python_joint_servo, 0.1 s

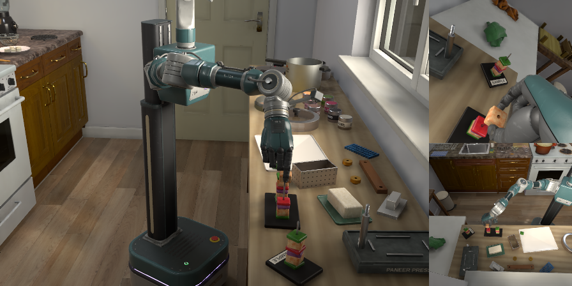R joints 112 40 -121 44 81 -69 69, 719 -474 995, 9 5 -99, 47 -88 0, 13, tips 16 27 124, 15 66 125, 7 45 62, -10 43 56, -22 42 51. Torso joints 587. Base. Camera 1142 -1424 1500, -51 77 -38, 83 56 1
arm.servo_j([1.949, 0.702, -2.107, 0.764, 1.419, -1.211, 1.199])
arm.gripper.move(0.013)
arm.move_thumb(0.016, 0.027, 0.124)
arm.move_index(0.015, 0.066, 0.125)
arm.move_middle(0.007, 0.045, 0.062)
arm.move_ring(-0.010, 0.043, 0.056)
arm.move_little(-0.022, 0.042, 0.051)
torso.move(0.587)
base.move(0.000, 0.000, 0.000)

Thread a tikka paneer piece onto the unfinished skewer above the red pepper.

arm.servo_j([1.940, 0.707, -2.106, 0.771, 1.414, -1.204, 1.207])
arm.gripper.move(0.000)
arm.move_thumb(0.017, 0.041, 0.120)
arm.move_index(0.017, 0.051, 0.121)
arm.move_little(-0.021, 0.041, 0.052)
